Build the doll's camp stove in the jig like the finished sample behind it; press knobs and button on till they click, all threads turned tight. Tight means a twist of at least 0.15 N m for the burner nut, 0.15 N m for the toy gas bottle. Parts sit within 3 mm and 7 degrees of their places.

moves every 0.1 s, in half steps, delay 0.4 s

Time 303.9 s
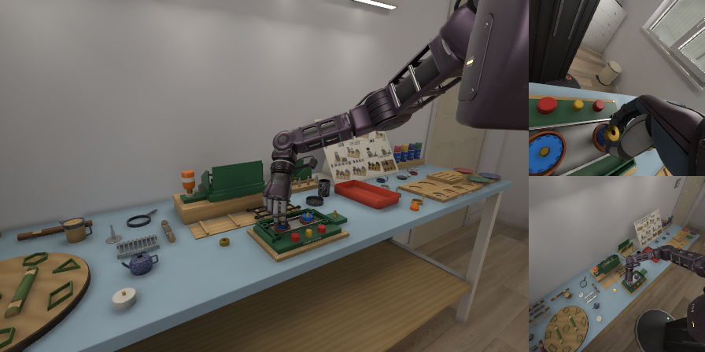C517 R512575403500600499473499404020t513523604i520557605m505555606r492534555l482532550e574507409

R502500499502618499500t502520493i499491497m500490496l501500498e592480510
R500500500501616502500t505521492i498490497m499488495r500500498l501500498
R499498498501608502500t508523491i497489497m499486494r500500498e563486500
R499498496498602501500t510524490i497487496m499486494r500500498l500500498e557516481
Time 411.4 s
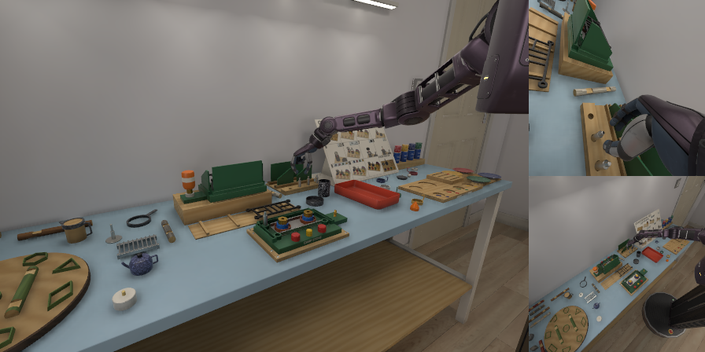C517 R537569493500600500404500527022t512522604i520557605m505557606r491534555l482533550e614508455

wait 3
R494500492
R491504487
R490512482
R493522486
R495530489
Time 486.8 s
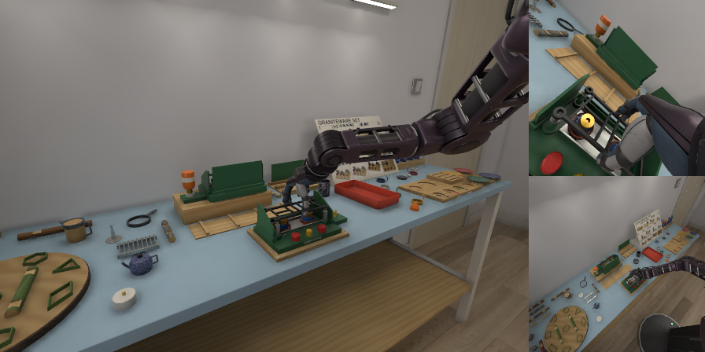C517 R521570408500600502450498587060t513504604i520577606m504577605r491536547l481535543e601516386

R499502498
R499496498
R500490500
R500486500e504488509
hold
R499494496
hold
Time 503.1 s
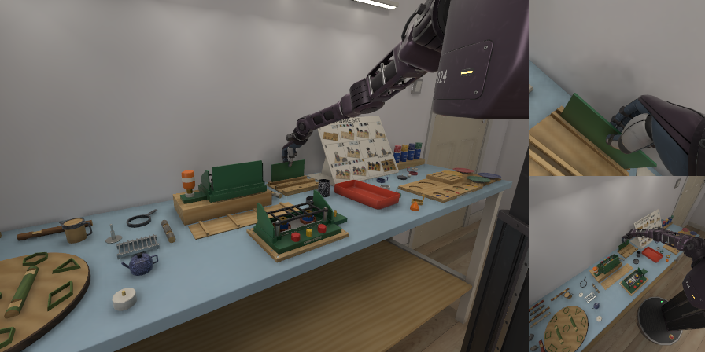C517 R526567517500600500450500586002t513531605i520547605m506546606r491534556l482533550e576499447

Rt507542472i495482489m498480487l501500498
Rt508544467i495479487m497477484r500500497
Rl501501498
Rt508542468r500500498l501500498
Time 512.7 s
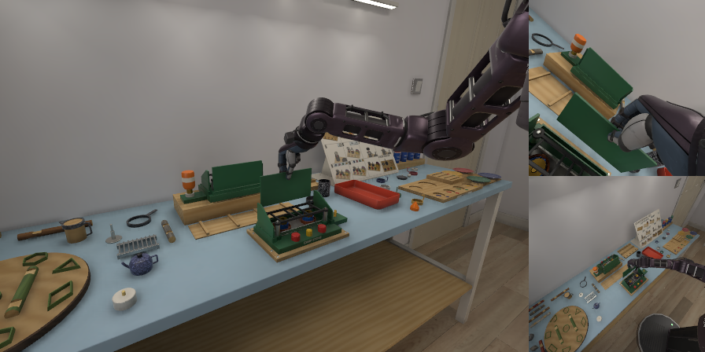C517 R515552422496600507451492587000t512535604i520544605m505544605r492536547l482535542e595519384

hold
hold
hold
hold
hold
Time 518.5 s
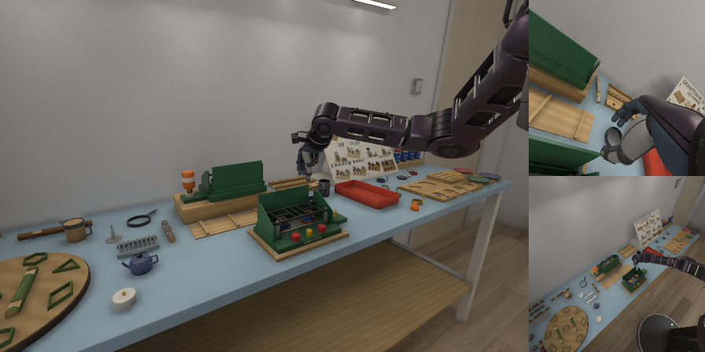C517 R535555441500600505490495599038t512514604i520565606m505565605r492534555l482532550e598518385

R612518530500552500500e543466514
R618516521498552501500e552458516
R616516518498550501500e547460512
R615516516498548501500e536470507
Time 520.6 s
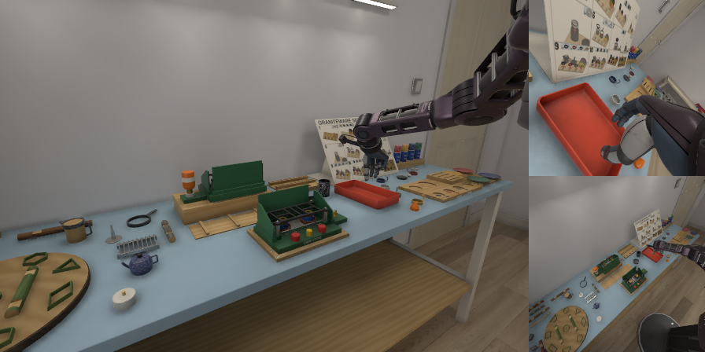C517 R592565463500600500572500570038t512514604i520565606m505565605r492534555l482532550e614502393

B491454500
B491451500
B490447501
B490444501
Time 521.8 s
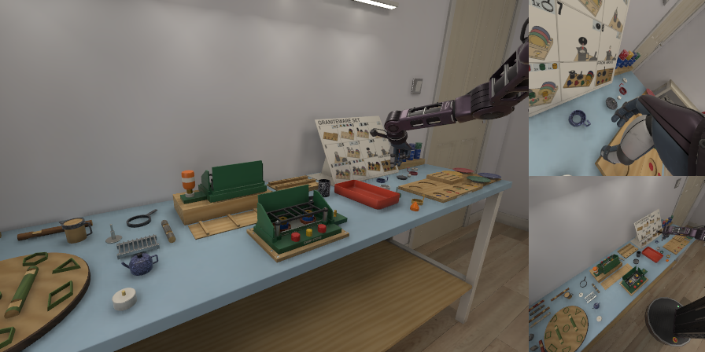C517 R635565505500600500571500570038t512514604i520565606m505565605r492534555l482532550e656502433

B489441501
B489442501
B490445501
B490448500
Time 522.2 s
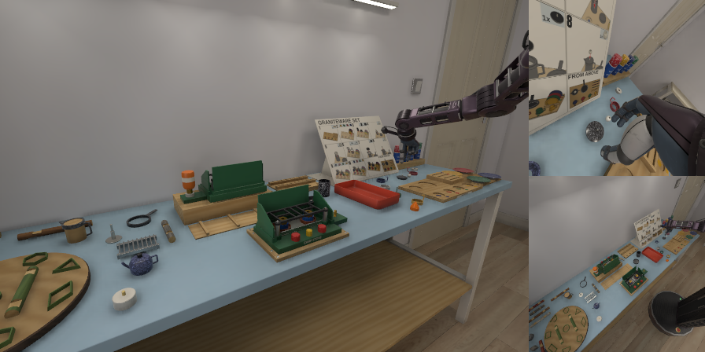C517 R654565524500600500571500570038t512514604i520565606m505565605r492534555l482532550e675502452

B491452500
B492457500
B493461501
B494466501
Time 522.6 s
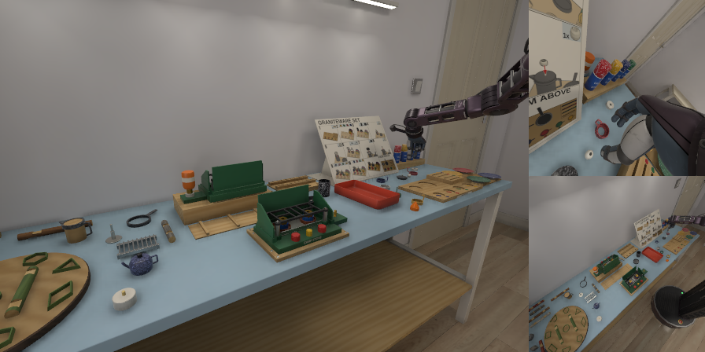C517 R670565540500600500571500571038t512514604i520565606m505565605r492534555l482532550e692502469

B495472501
B496478500
B497483500
B498489500
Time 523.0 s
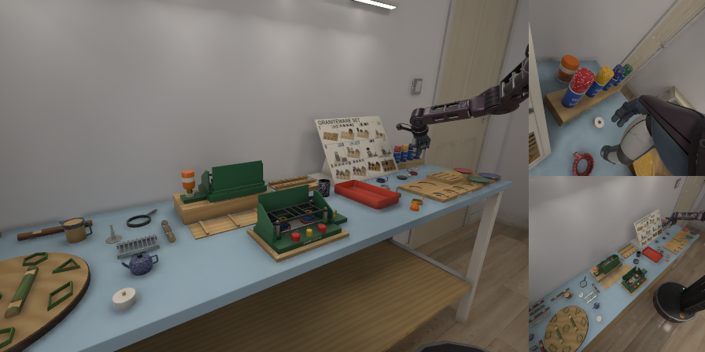C517 R683565552500600500571500571038t512514604i520565606m505565605r492534555l482532550e705502482

B499495500
hold
hold
hold
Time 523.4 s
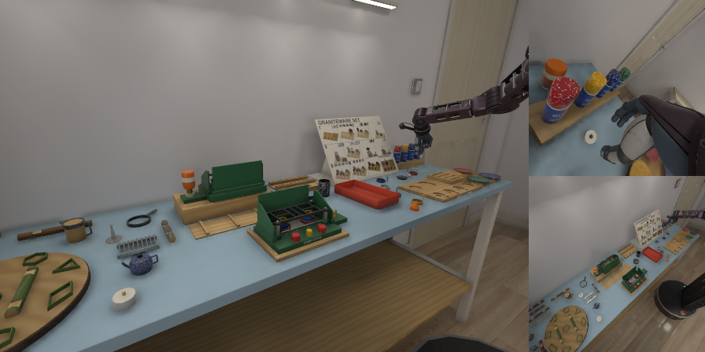C517 R689565558500600500571500571038t512514604i520565606m505565605r492534555l482532550e712502489

hold
R501512497
R502524496
R503542493500502500500
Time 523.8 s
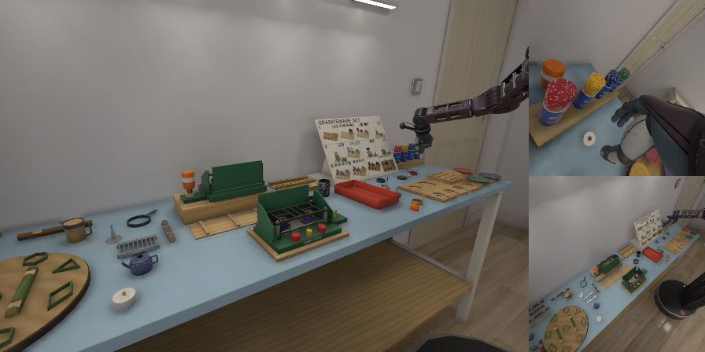C517 R689565559500600500571500571038t512514604i520565606m505565605r492534555l482532550e713502490

R503550493
R503544493
R501530494
R501514497
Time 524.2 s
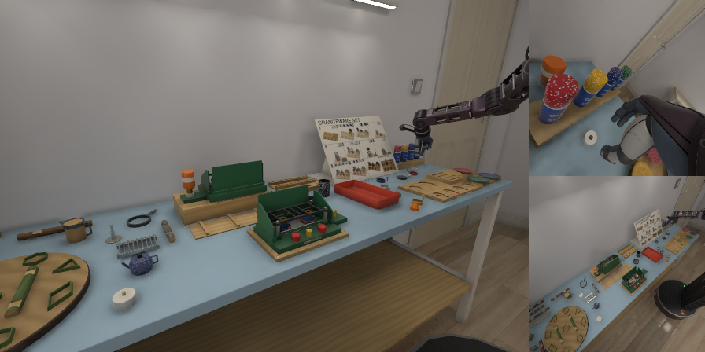C517 R690568559500600500571500571038t512514604i520565606m505565605r492534555l482532550e713503489

hold
hold
hold
hold
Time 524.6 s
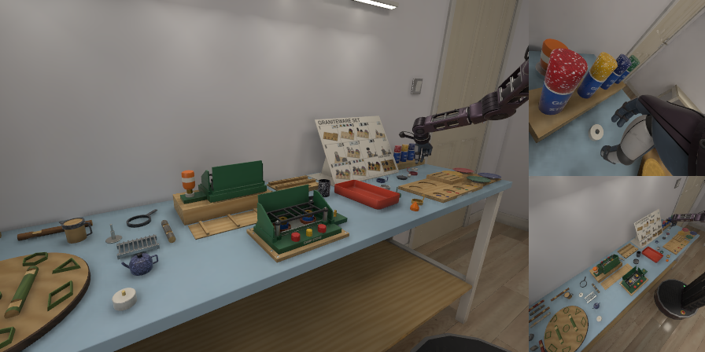C517 R690575558500600500571500570038t512514604i520565606m505565605r492534555l482532550e710507488

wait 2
R498504501
R497512507
R493524512
R494532516
R495534513
R497532507
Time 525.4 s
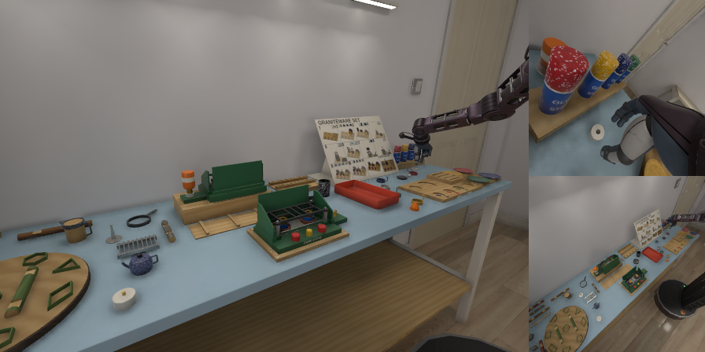C517 R690576558500600500571500570038t512514604i520565606m505565605r492534555l482532550e709508488

R498526501
R499518498
hold
R501502497
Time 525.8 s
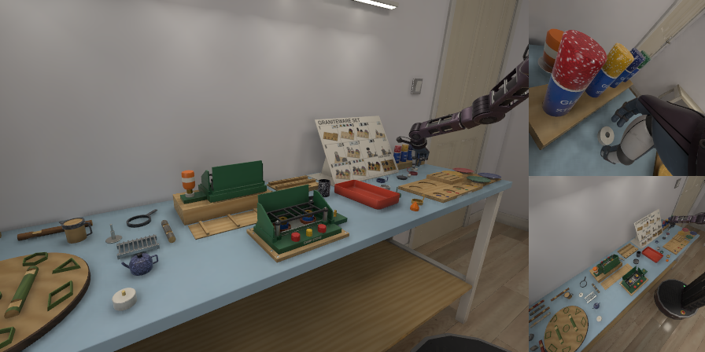C517 R689582561500600500571500570038t512514604i520565606m505565605r492534555l482532550e702511488

hold
Rt500505500i500494500m500495500
hold
Rt500505500i500494500m500495500
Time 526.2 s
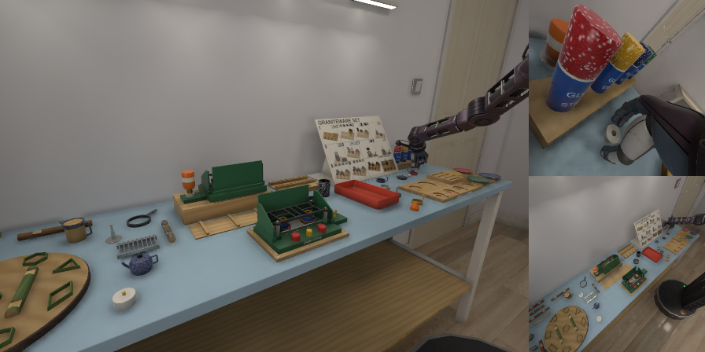C517 R689585562500600500571500570038t512514604i520565606m505565605r492534555l482532550e698513488

Rt500504500i500494500m500495500
Rt500504500i500494500m500495500
Ri500494500m500495500
Rt500504500i500493500m500495500
R498500497t500499500i500493500m500499500
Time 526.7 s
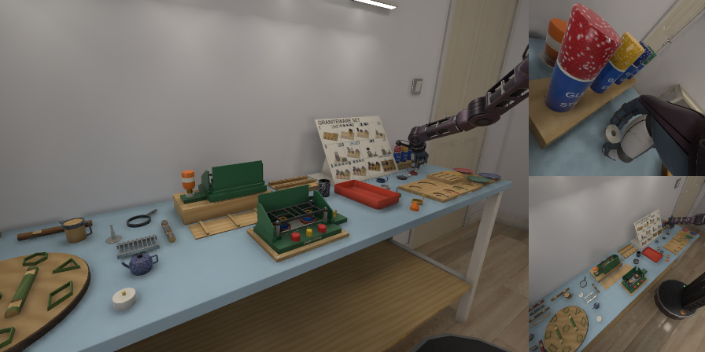C517 R689585562500600500571500570027t512519604i520559606m505559605r492534555l482532550e698513488

Rt501507499i499496499m500497499
Rt501514496i499494497m500495497r500500498l500500498
Rt502521494i498492496m499492496
Rr500500497
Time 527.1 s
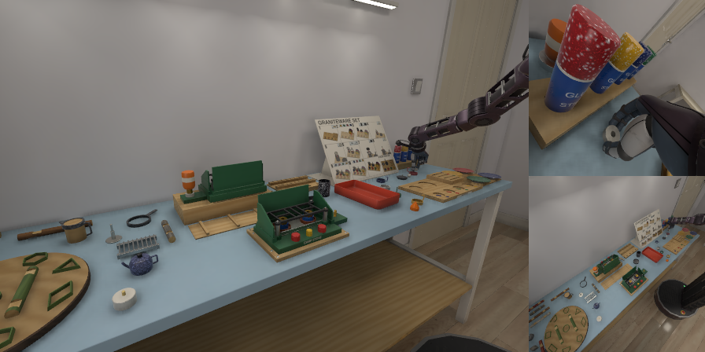C517 R689585562500600500571500570022t512520605i521554607m505555606r492534555l482532550e698513488

Ri498490497m499491497l501500498
Rr500500498
Rr500500498l501501498
hold
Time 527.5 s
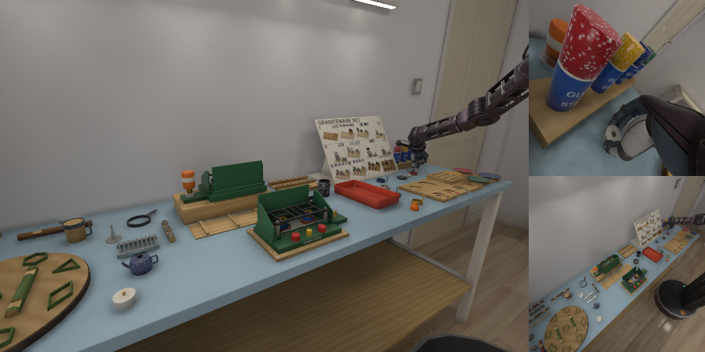C517 R689585562500600500571500570019t512522604i520554605m505555605r492534554l482532548e698513488

Rr500500498l500500498
hold
Rr499500498l500500498e500490507
R499498498e502480513
Re501474516
Rr500501499l500501499e498476516
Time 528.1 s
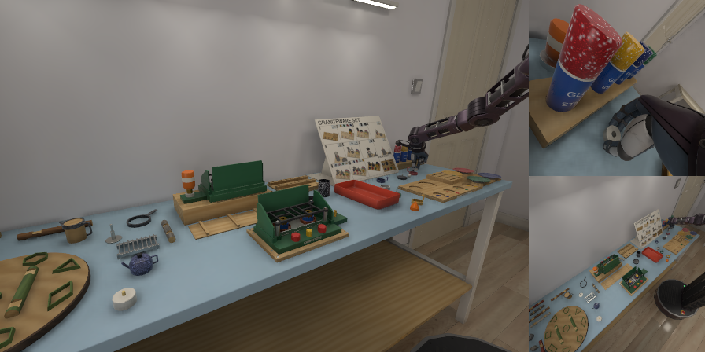C517 R689585562500600500571500570019t512522604i520554605m505555605r492534550l483533545e698513488

Re497476514
Rt501513497i499493498m501494498r500501499e496478515
Rr500501499l500501500e495478513
Re492478513
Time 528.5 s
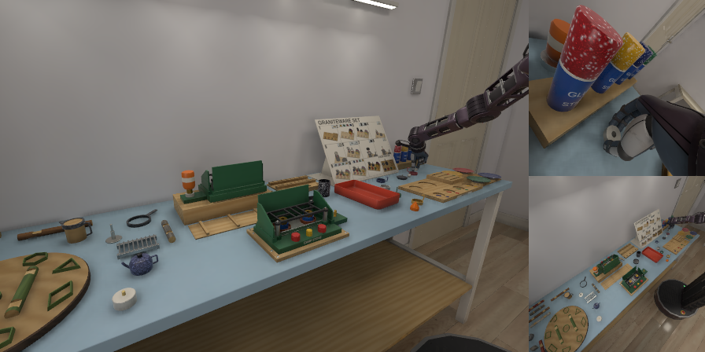C517 R689585562500600500571500570019t512522604i520553605m505555605r491534549l482533544e698510490

Rr500501499e489480512
Re488480511
Re488482511
Re487482509
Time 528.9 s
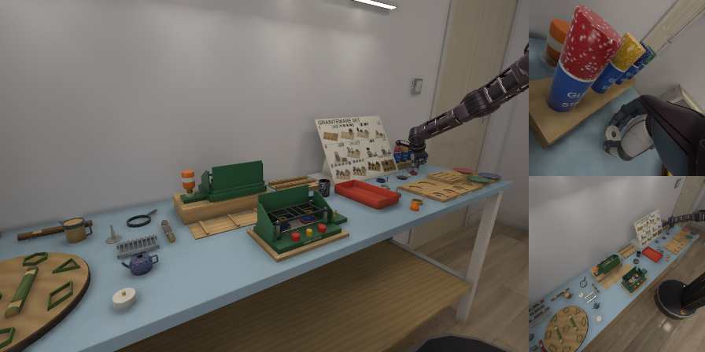C517 R689585562500600500571500570020t512522604i520553605m506555605r492535547l482535543e697504493

Re485484510
Re484484508
hold
hold
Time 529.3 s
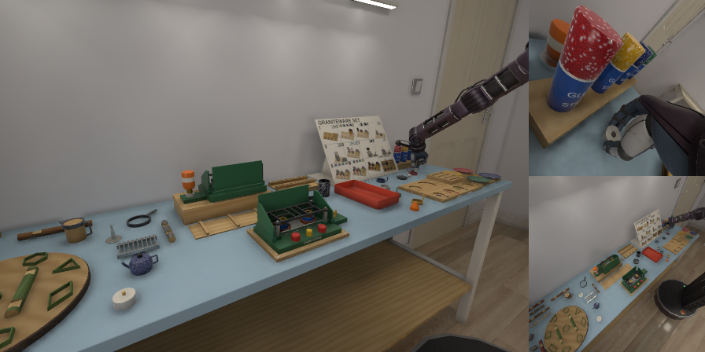C517 R689585562500600500571500570020t512522605i520553605m506555605r492536547l482535543e696501495

hold
R501498497
R501490497
R501480497
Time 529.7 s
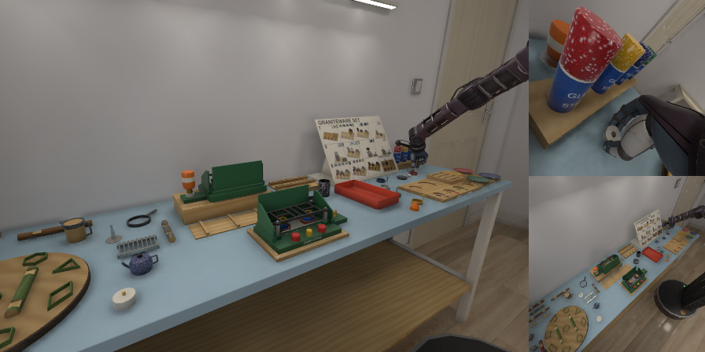C517 R689585562500600500571500570020t512522605i520553605m506555605r492536547l482535543e694498496

R501456497
R497438495
R488428489501496502500
R473432478500492500500t501515496
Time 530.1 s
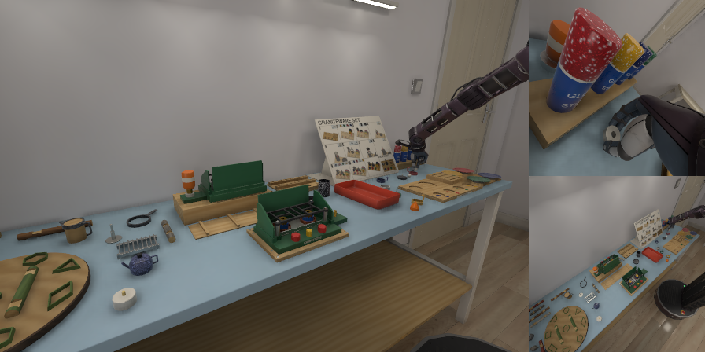C517 R689584562500600500571500570020t512522605i520553605m506555605r492536547l482535543e695497497

R445454458500482500500t501517495i499492498m499493498
R419474441500474500500t502518494m499492497
R401492429500468500500t502519494i499491497m499491497e497488502
R398496424498466501500e485494506
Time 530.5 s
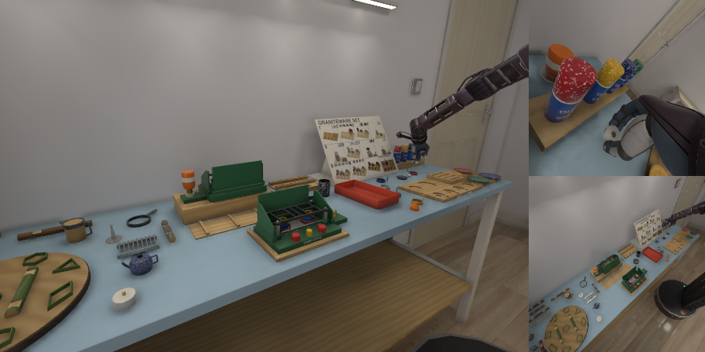C517 R688574561500600500570500571020t512522605i520553605m506555605r492536547l482535543e701490498

R395498424498466501500i498490497
R395498424500466500500
R398498424500466500500
R398500424500466500500
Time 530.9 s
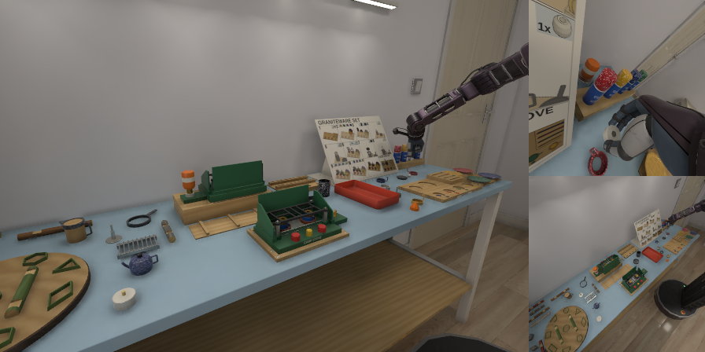C517 R673569550500600501558499582019t512523604i521553606m505555606r492536547l482535543e705485499

R397500423500466500500t501513497i499493498m500493498e452512504
R395498424500466500500e442512503
R395498424500466500500
R395498424498466501500m500493497
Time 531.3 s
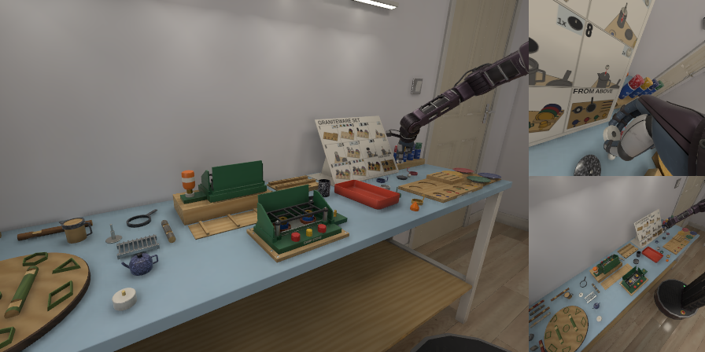C517 R654569536500600500538500592019t512523604i520554606m505555606r492536547l482535543e700486500

R398498424498466501500e433516495
R397498423500466500500e419500495
R399498419500466500500e406484494
R404498416500466500500e401474490
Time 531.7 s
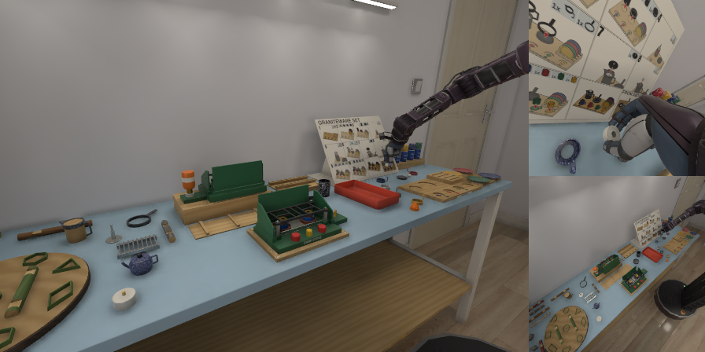C517 R634569522500600500517500599019t512522605i520554606m505555606r492536547l482535543e689488500

R411496408500466500500e411486483
R416496402500466500500e419494478
R421498399500466500500e418494471
R423498398500466500500e416494465
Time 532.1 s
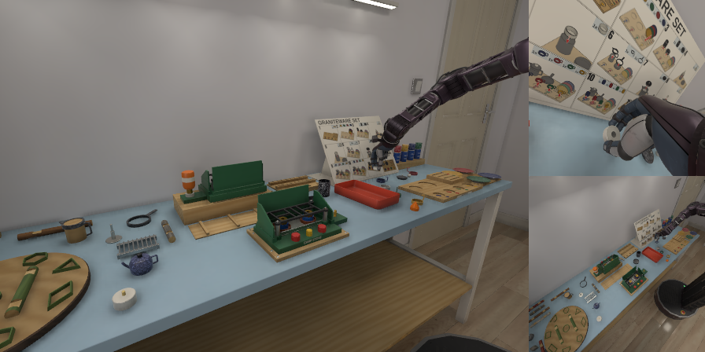C517 R616569508500600500495500600019t512522605i520553606m505555605r492536547l482535543e675489499

R422498396500466500500e420500460
R422498396498466501500e427506457
R423498398498466501500e432510454
R425498396500466500500e433510449
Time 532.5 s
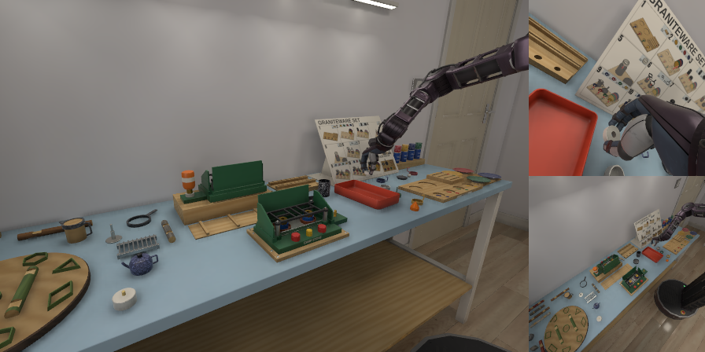C517 R598569487500600500470500596019t512522605i520553606m505555605r492536547l482535543e654487493

R425498396500464500500e435510443
R425498396500464500500e437508439
R423496398500466500500
R422496396500466500500t502514496m500494498
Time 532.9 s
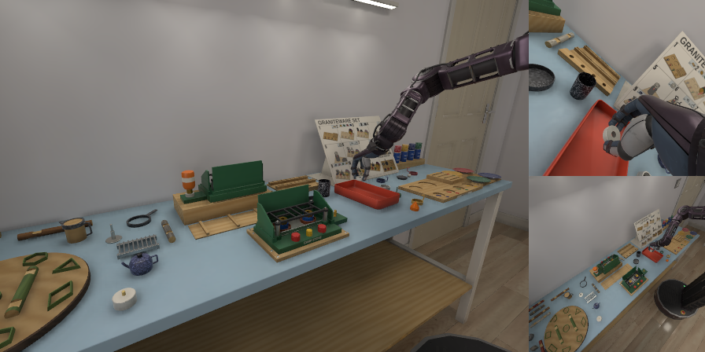C517 R585568471500600500453500588019t512522605i520553606m505555605r492536547l482535543e644488487

R423496398499466503500t502515496
R425498396499466503500t503517495i499492498m500493497
R427502400499466503500t503518494i498491497m499491496
R430506405500468500500t502519494e471540423
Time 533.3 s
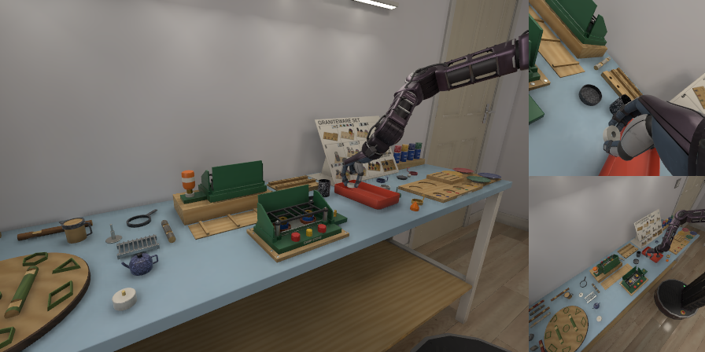C517 R569568449501600500432501573019t512522605i520553606m505555605r492536547l482535543e629490472

R445520426500476500500e487552431
R465534452500484500500e501556444
R485536479e506544462
R495532493e509534477
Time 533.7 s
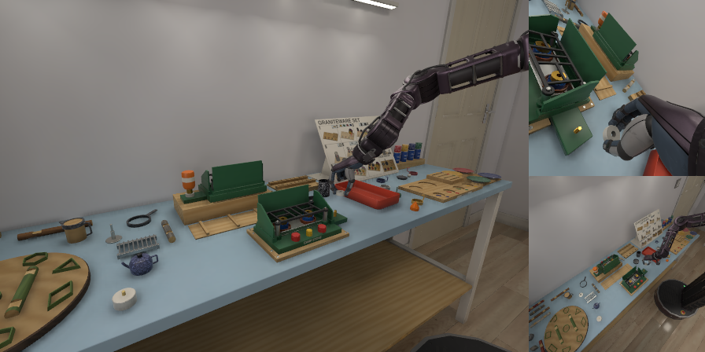C517 R557568433500600500419500559019t513522604i520554606m505555605r492536547l482535543e623492461

R500518500t501516495i499492497m500493497
Rt500513496i499493498m501494498
hold
hold
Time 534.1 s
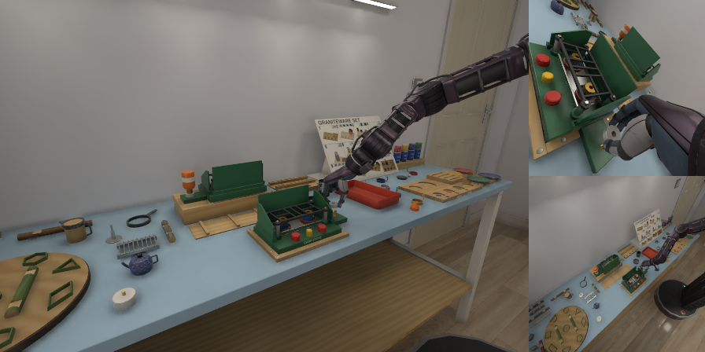C517 R550574424501600500414501551019t513522604i520554606m505555605r492536547l482535543e621502450

hold
hold
hold
R507500503
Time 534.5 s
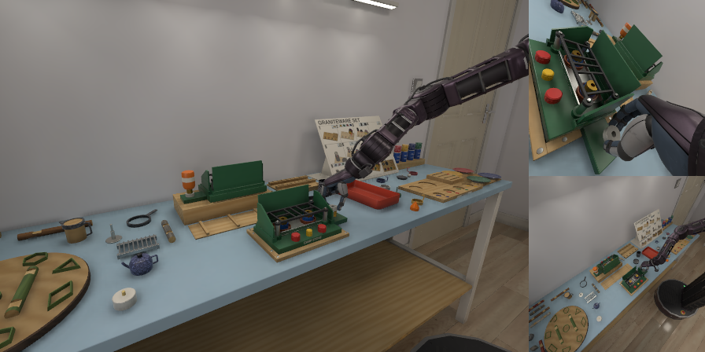C517 R550575424500600500414500551020t512522604i520554606m506555605r492536547l482535543e622504448

R512502504e511510512
R516502509e514514517
R514502507e515516514
R511500505
hold
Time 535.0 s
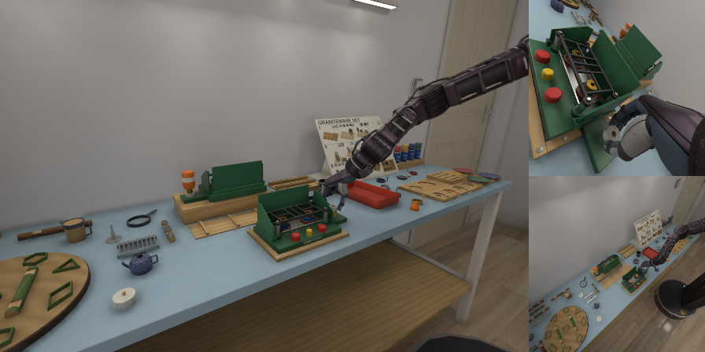C517 R551576425500600500414500551020t512522604i520554606m506555605r492536547l482535543e623504450

hold
hold
hold
hold
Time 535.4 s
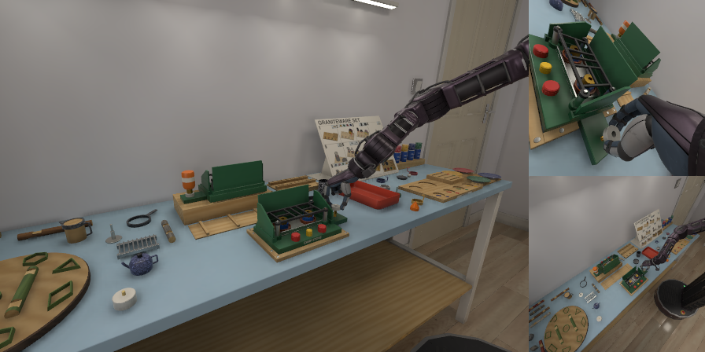C517 R553576426500600500414500551020t512522604i520554606m506555605r492536547l482535543e625506452

hold
R499500498
R499502498e504510495
R499506498e507516493
R501510497e509518492
R501510497e506516491
R501508497e507514493
Re504510495
R502502499
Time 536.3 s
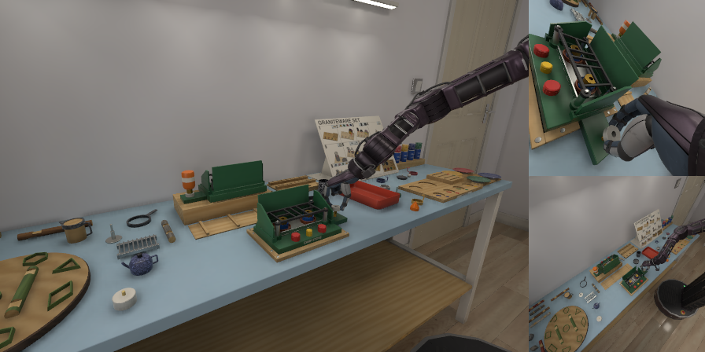C517 R553577426500600500414501551020t512522604i520554606m506555605r492536547l482535543e625508451

hold
Rt502514496
hold
R499502498
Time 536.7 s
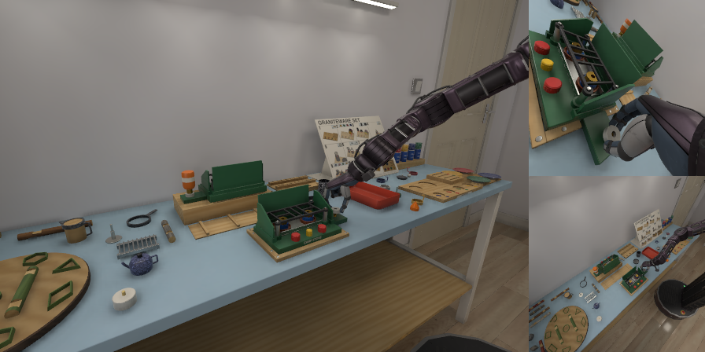C517 R553578426500600500414501551020t512522604i520554606m506555605r492536547l482535543e627510450

R499510498
R501516497e507516488
R502518499e508520487
R502514499t501507499i500497499m499497499e508518490
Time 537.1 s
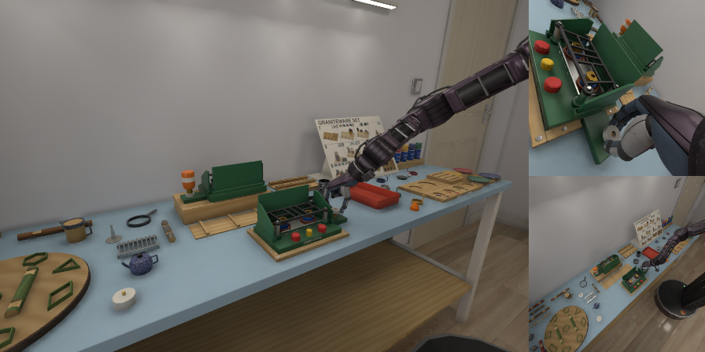C517 R553578426500600500414500551020t512522604i520554606m506555605r492536547l482535543e627510450

Rt500499500i500499500m500499500
Rt500498500i500502500m500502500
R502500499t500496500i500504500m501504500
Rt500494500i500510500m500509500r500500501l500500501
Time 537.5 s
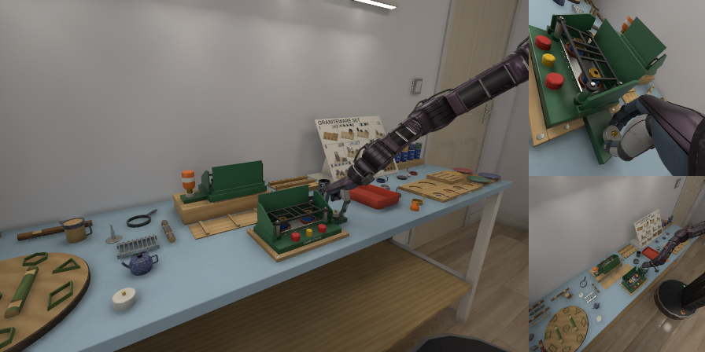C517 R553581426500600500414501551020t513522604i520554606m506555605r492536547l482535543e627513448

Rm500507500r500497503l500499503
Rt500498500i500506500r500498505
Ri500501500m499502500r500499503l500498504
Rr500500502l500500503
